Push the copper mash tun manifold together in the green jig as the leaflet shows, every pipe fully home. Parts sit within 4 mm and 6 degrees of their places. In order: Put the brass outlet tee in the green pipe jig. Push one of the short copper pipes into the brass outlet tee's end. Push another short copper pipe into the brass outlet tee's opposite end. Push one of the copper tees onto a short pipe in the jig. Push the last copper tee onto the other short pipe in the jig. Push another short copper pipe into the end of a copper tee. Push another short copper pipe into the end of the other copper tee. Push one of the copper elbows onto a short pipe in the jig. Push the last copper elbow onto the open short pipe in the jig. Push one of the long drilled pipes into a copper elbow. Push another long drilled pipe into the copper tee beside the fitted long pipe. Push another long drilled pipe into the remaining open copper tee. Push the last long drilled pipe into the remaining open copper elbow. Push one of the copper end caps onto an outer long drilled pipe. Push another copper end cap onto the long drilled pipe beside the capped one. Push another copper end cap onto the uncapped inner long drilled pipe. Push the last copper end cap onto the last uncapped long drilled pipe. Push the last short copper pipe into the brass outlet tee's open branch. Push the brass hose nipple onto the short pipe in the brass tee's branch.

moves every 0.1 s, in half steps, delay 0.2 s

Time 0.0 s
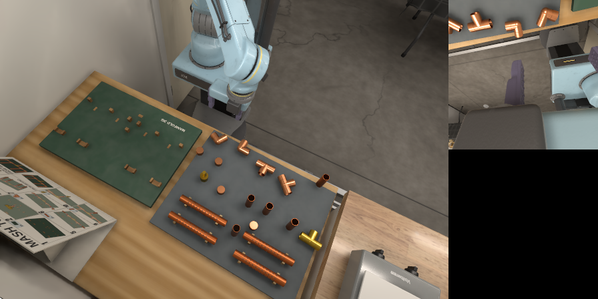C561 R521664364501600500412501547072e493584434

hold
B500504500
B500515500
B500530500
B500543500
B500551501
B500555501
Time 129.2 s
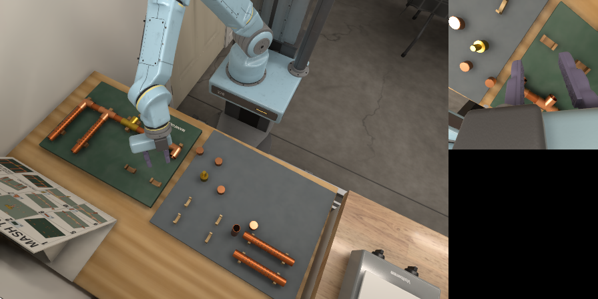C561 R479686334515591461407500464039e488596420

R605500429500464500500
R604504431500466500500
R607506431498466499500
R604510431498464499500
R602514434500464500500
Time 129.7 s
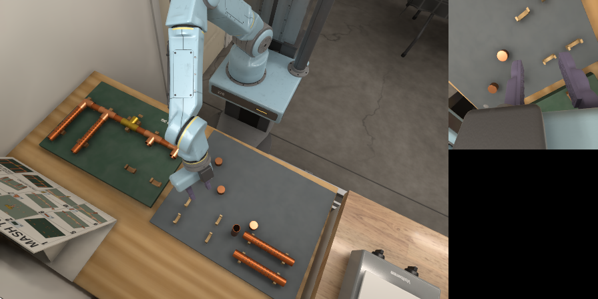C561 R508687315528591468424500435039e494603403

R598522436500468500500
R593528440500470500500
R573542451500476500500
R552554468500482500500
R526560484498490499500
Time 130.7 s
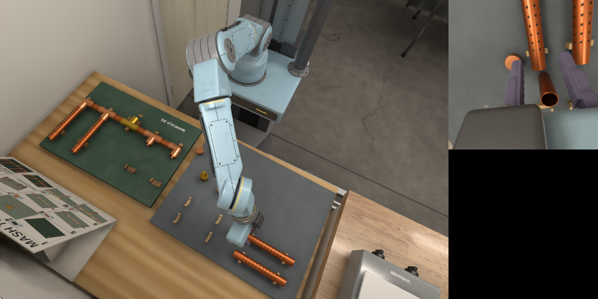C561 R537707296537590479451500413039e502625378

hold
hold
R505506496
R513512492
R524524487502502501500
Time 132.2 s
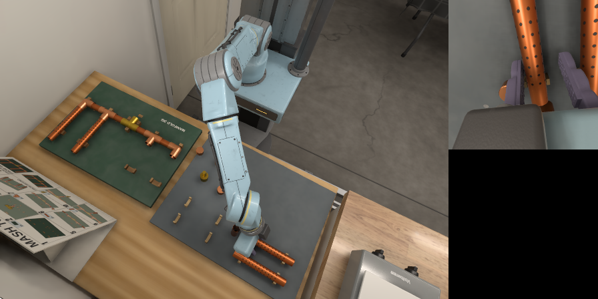C561 R542716291537591479449500414039e507633372

hold
hold
hold
hold
hold
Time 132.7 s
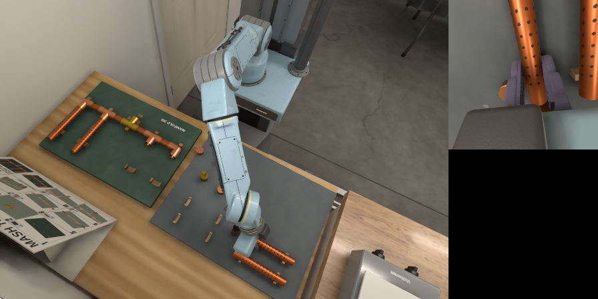C561 R542716291537591479449500414020e507633372

hold
hold
R500494500
R500484500
R500466500
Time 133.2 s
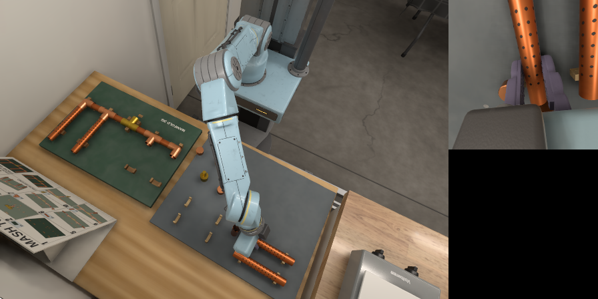C561 R542716291537591479449500414020e507633372

R500452500
R497438500
R496428502500502500500
R483434510500508500500
R466448520500516500500
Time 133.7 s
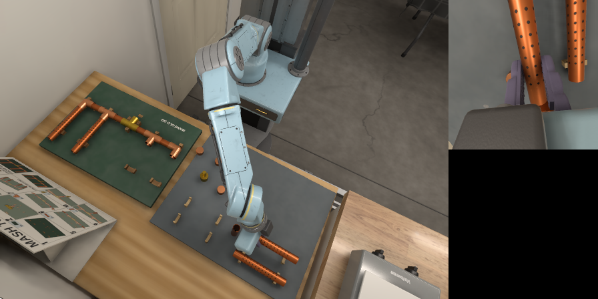C561 R542702291536591479449500414020e508625376

R442466535500526500500
R424480550498534499500
R408492558498542499500
R399498564500546500500
R399504564502544501500
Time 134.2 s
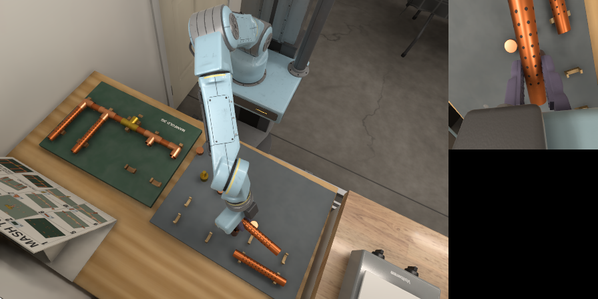C561 R525694302529590469427500431020e501611390

R397506567500546500500
R398506566500546500500
R396506566500546500500
R399506564500546500500
R394508568500546500500
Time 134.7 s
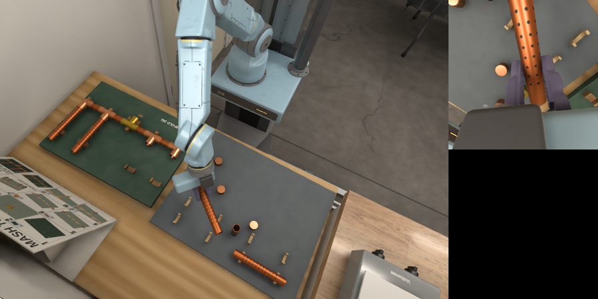C561 R497695320513590460405500469020e496600405

R397510567500546500500
R397512567500548500500
R401520565502546501500
R402528564502546501500
R409538561500544500500
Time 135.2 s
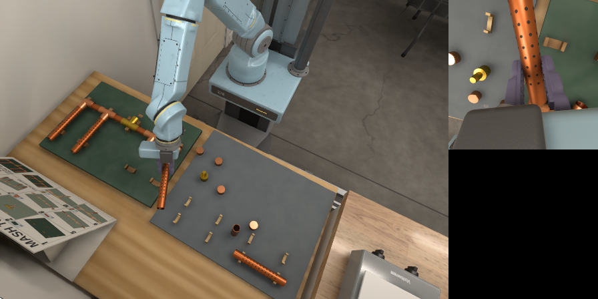C561 R469699339495591458401500513020e493596414

R420544556500540500500
R436544546499532502500
R454540534500522503500
R475526522502514501500
R492516509
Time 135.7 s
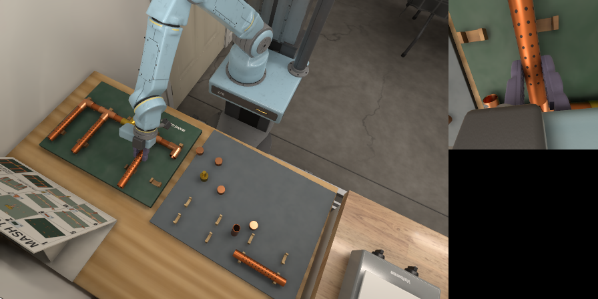C561 R449710352481590462411500545020e487600413

R499508502
hold
hold
hold
R502500501
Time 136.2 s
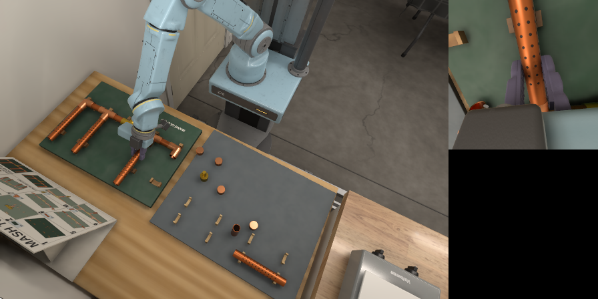C561 R448712353480591463412500548020e486601413

R502502501
R503506502
R503510502
R502510504
R503508507
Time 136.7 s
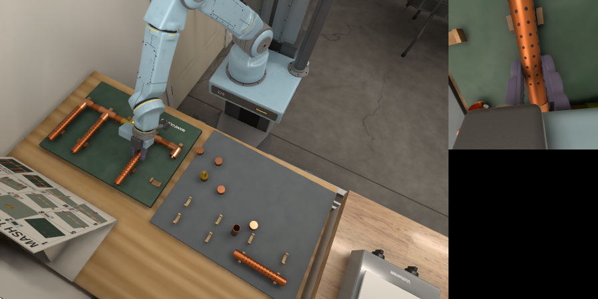C561 R448713354480591463412500547020e486602412

R504506508
R504504508
R506502509
R506498509
R506498509
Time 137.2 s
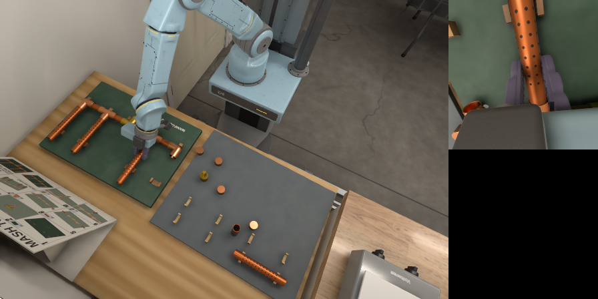C561 R449715356480591463412500547020e485602413

R505500511
R505500511
R504498508
R503498507
R503500507
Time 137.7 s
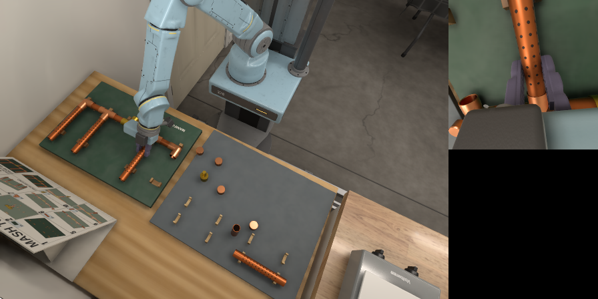C561 R451715358480591463412500547020e485601414

R502500504
R502500501498500499500
hold
R500500503
hold
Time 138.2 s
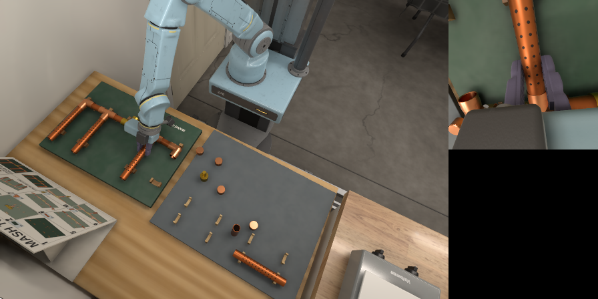C561 R451715359480590462412500547020e485601415

R502500501500500500511
hold
R502500501
hold
hold
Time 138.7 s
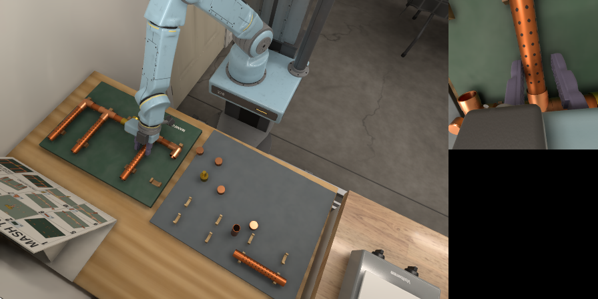C561 R451715359480590462412500547031e485601416

hold
hold
R501498498
R500490497
R501480496
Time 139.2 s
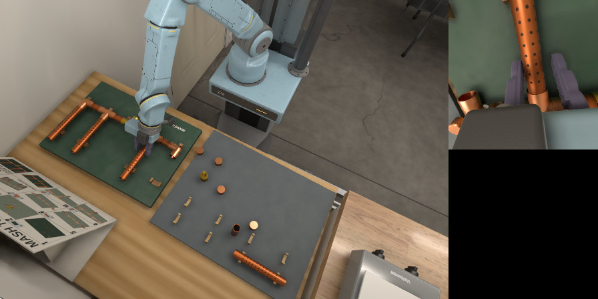C561 R451715359480590462412500547031e485600416

R503466495
R507452493502498501503
R517442483502490501500
R530438467500480500506
R547442450500470500500
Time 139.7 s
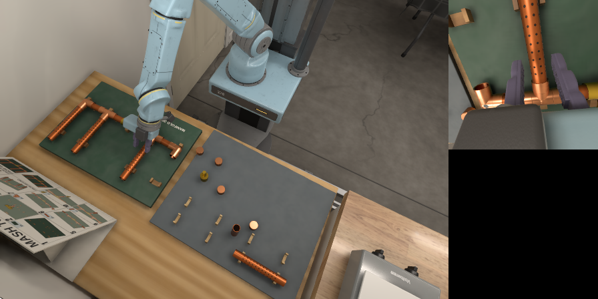C561 R453704357481591462410500544034e491595418

R563450437500462500500
R577458424500454500500
R579470421500454500503
R584482417500452500500
R584494417500452500500
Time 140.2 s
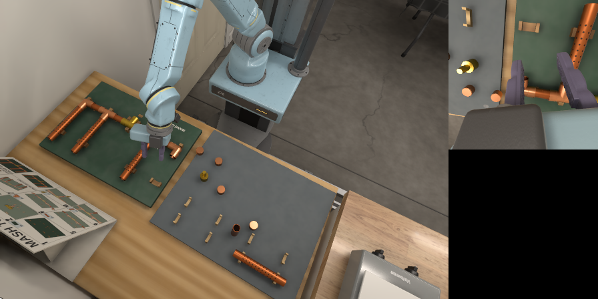C561 R471691339496591458400499509040e496593418

R585498416500452497500
R585500416500454497500
R587500417500452500500
R590502416500452500500
R586504418500454500500
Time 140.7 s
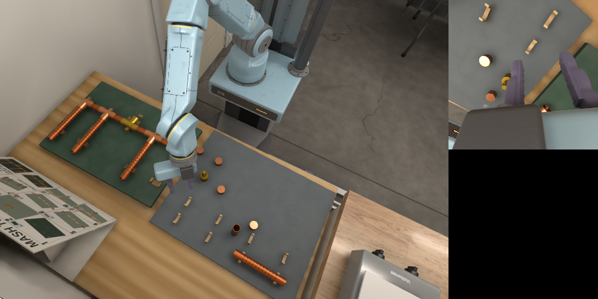C561 R495690316515591461407500463040e495601404

R584508417500452500500
R582518421498454499500
R581528422498454499500
R575540430500458500500
R564548440500464500500
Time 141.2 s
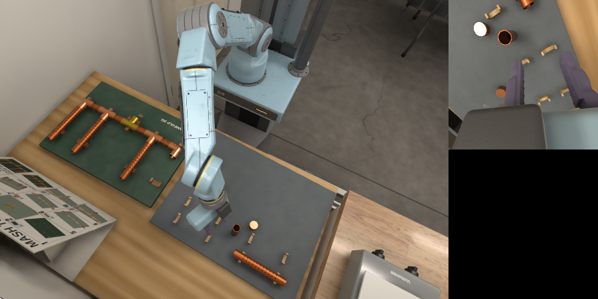C561 R518694294531591471432500426040e498619384

R547552457500472500500
R528550473499482502500
R514536488
R503526495498498499500
hold
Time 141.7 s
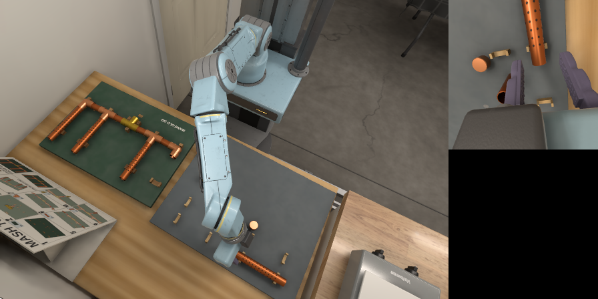C561 R529706283536591479451500413040e504636371

R499504502
hold
hold
R506506495500502500500
R516512491
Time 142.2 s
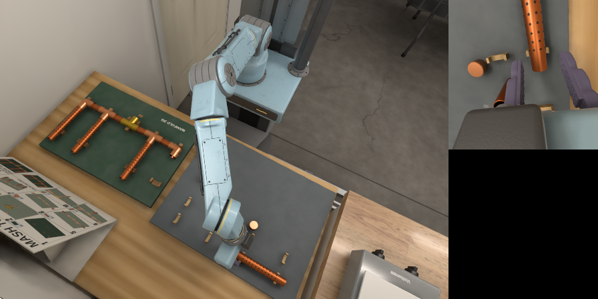C561 R529708283537591479451500413040e504637371

R526522487
R529528483500502500500
R521528483
R509526487
R502516490
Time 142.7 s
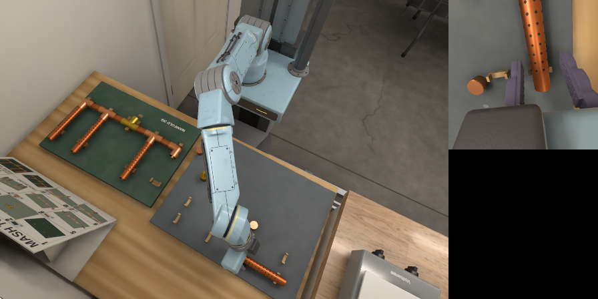C561 R535714280537591479450500414040e508642368

R499508494
R498502496
hold
hold
R500500500500500500460
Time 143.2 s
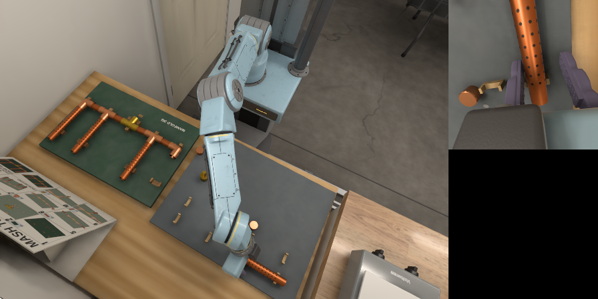C561 R535716278537591478449500414040e509645366

hold
hold
hold
hold
hold
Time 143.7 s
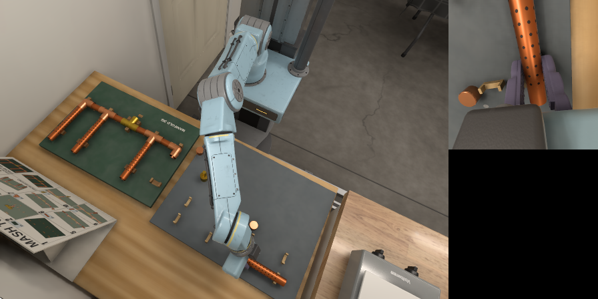C561 R535716278536591478449500414021e509645366

hold
hold
R500492503
R499484502
R498468503500504500500
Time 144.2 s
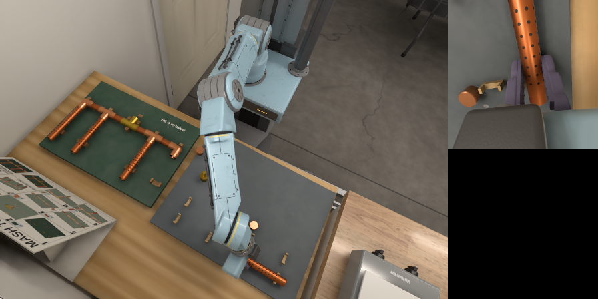C561 R535716278536591478449500414020e509645366

R493452507500508500500
R477438518500516500500
R464430531500524500500
R450430548500536500500
R438436557500544500500
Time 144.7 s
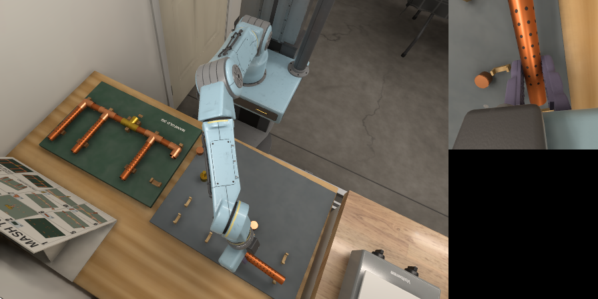C561 R530702282533591474439500421020e506632373

R429448567500548500500
R423464573500550500500
R420482576500548500500
R415492580500548500500
R414496582500550500500
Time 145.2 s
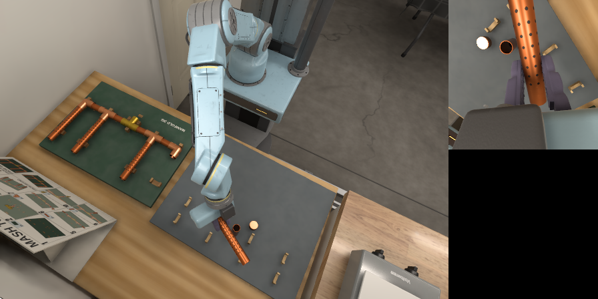C561 R511690301519591462410500455020e502608393

R414500582500550500500
R417504581500548500500
R415512580500550500500
R420528576500550500500
R429544570500548500500
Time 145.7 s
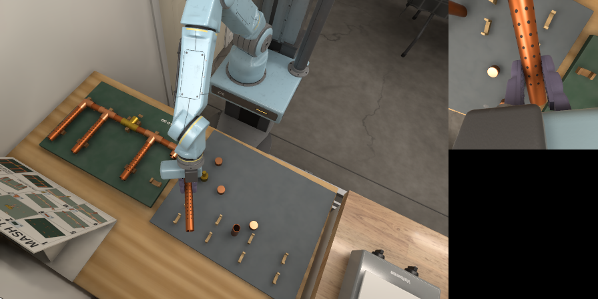C561 R487691323499590457400500502020e502595407

R437560563502546501500
R444568556502542501500
R456566545500534500500
R473552532500524500500
R486534520502514501500
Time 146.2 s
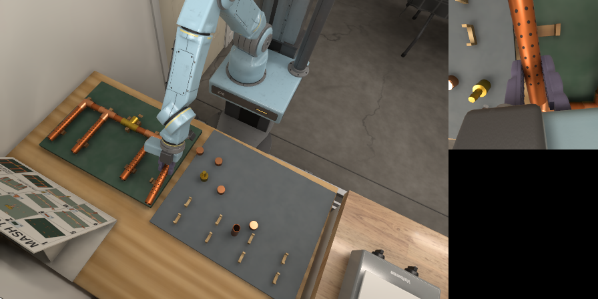C561 R470707340483590461409500542020e502597404

R495518507
R499508502500500500500
hold
hold
hold
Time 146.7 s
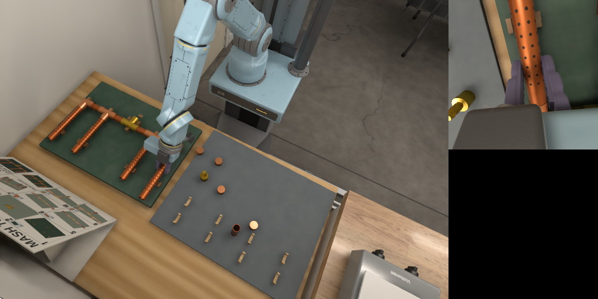C561 R468712342480591463412500548020e502600402

R502500501
R502504501
R503506502
R503510502
R502510504
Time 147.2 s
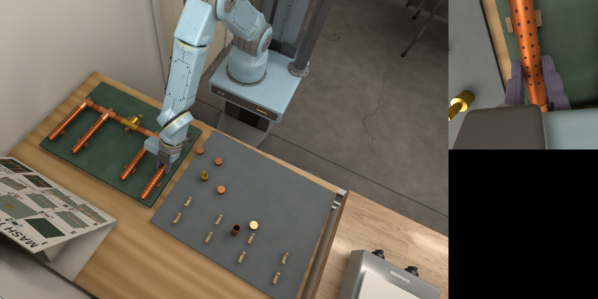C561 R469713343480591463412500547020e501600401

R504508505
R505504506
R504502508
R503500509
R505500511
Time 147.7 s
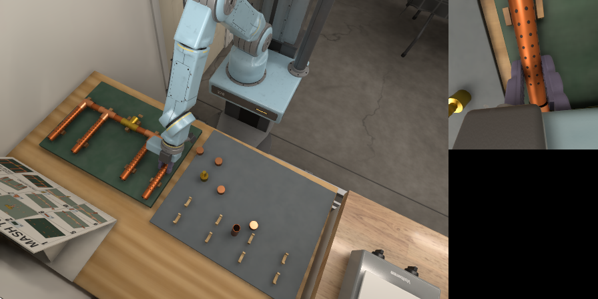C561 R470715344480591463412500547020e501600401

R508500510
R506500509
R506500509
R506500509
R504500508
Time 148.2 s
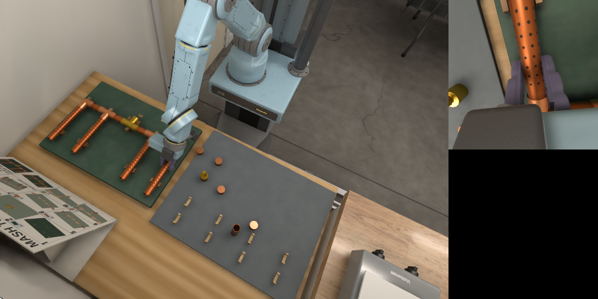C561 R471715347480591463412500547020e502599402

R504500505
hold
hold
R500500503500502500511
hold
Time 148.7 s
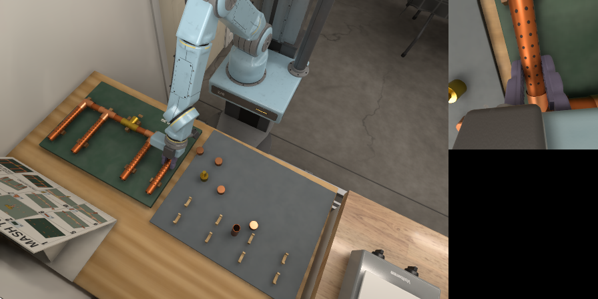C561 R472715348480591463412500547020e502599402

hold
hold
hold
hold
R500500497
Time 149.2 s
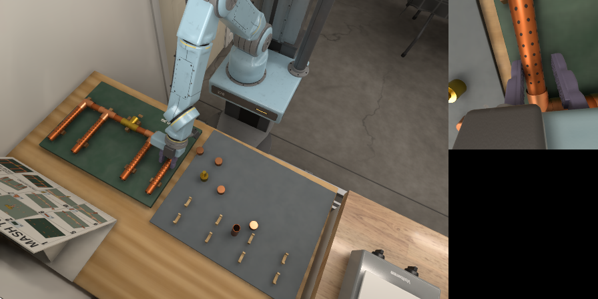C561 R472715348480591463412500548031e502599402

R500498497
R502490497
R502480497
R502466497
R508456499499502502507
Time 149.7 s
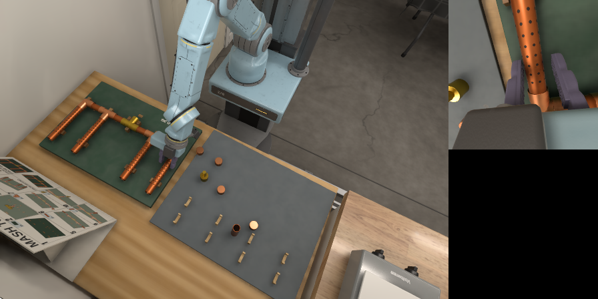C561 R472713347480591463412500548031e504598403

R524454500495508504500
R543462501492514504512
R555480502492518504500
R559494502494520505500
R559500499493520507500
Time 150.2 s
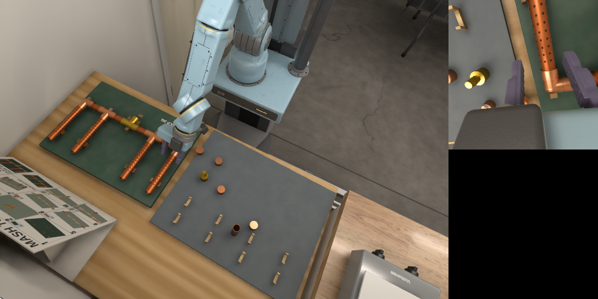C561 R481703348474588461417500556044e518591406

R559504502492522509500e590504480
R563508505492522509500
R565512504492524509500
R569514502492524509500e599520481
R567518502490524510500e595524483
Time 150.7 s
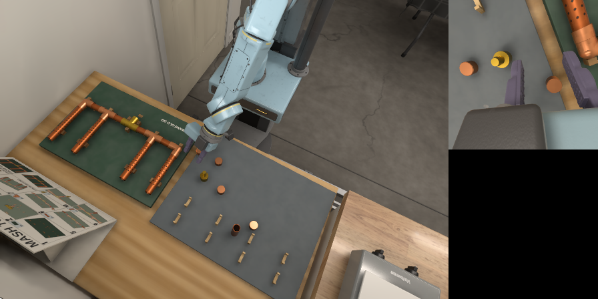C561 R498705348460583461430500572044e544592400

R564520506492524511500e601532485
R553520505494520508500
R538516502497514505500
R519510501498508503500
hold
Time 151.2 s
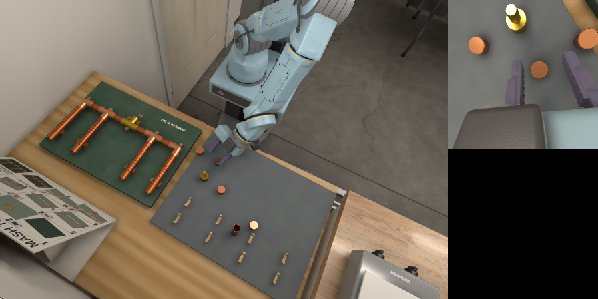C561 R513709349447577465445500584044e567600397

hold
hold
R502512501
R500524503
R499534504
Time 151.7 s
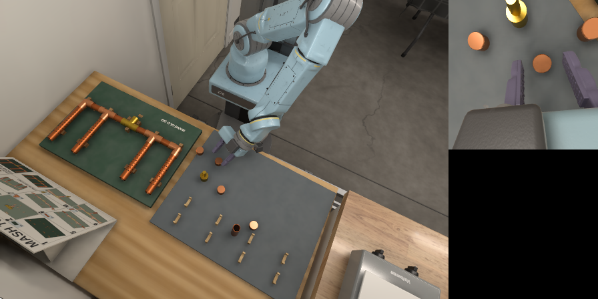C561 R514711349446576465446500584044e569601396

R500534507
R497524508
R495512507
hold
hold
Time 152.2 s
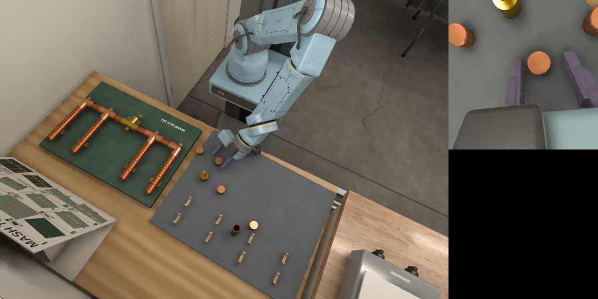C561 R513718351445576466447500585044e565604391

hold
R500500500500500500460
R500500500500500500460
R500500500500500500460
R500500500500500500462
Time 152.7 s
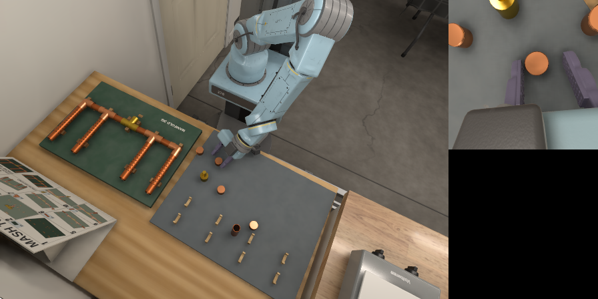C561 R513718351445576465446500584037e564604391

hold
hold
hold
hold
hold
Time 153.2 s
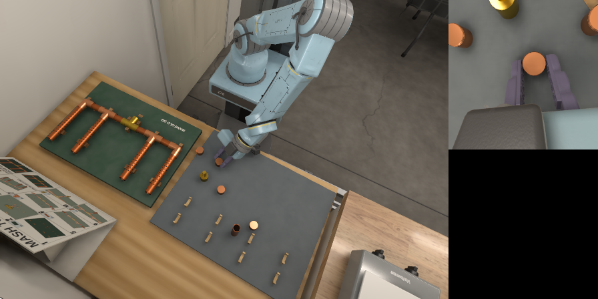C561 R513718351445576465446500584025e564604391

hold
R497494500502500497500
R493484503505498493500
R479468505509494487500
R465454508515492479500
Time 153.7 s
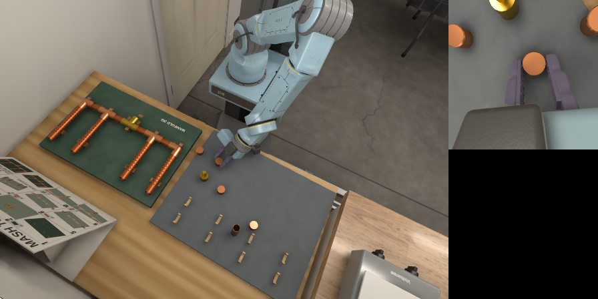C561 R512716351448578466446500584025e563602392

R457452509518492474500
R456456511521490473500
R455458508521490473500e478486514
R445462513522490472500e441484508
R429468519527488468500e421492494
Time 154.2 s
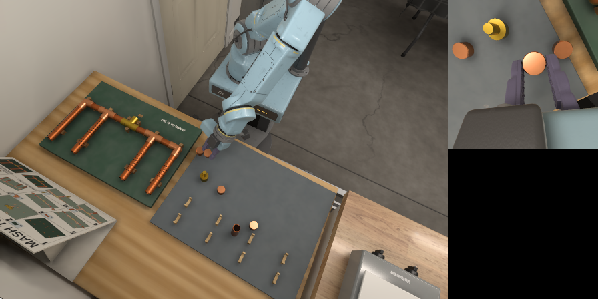C561 R502704353470593477438500579025e556595400

R421474518532486464500e413506478
R414484523535484464500
R408496524537484465500
R404500523540486464500
R404500523540486464500
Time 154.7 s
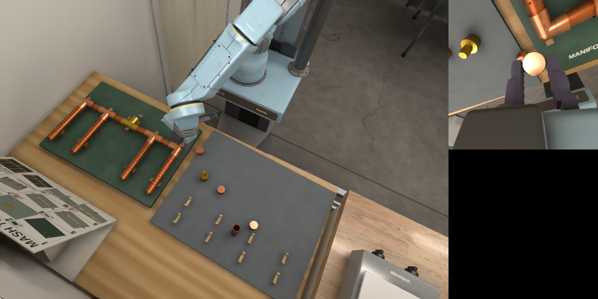C561 R480698359503600504427499569025e532598393

R402504525538486466500
R408512524539486469500
R414520523541484470500
R417532521539486471500
R424540518537488475500
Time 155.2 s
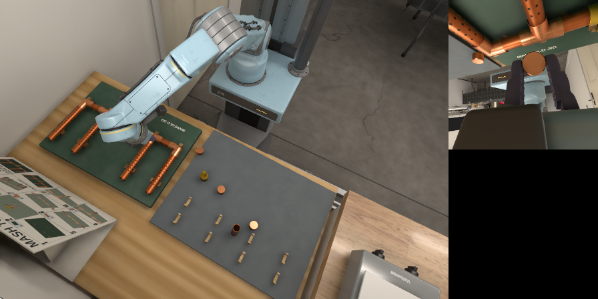C561 R453700365529586542418500557025e501620382

R436544514534488480500
R453542511527490485500
R473532508517494490500
R486522502509496494500
R497510500
